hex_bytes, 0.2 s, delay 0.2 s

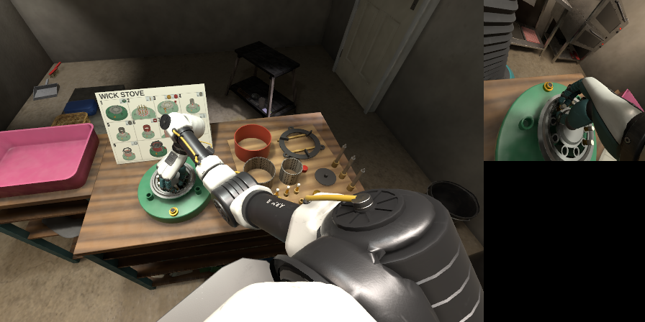R -229 664 413, -7 100 -6, -65 -9 -76, 18, tips 15 30 124, 23 63 125, 7 63 125, -10 40 66, -22 39 59. Base. Head -39 52. Camera 775, 0 79 62, 100 0 0

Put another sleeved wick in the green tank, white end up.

8557B472C800800800C668007DE7FD80181B8007FE8197FF800800800800800800800800800800800
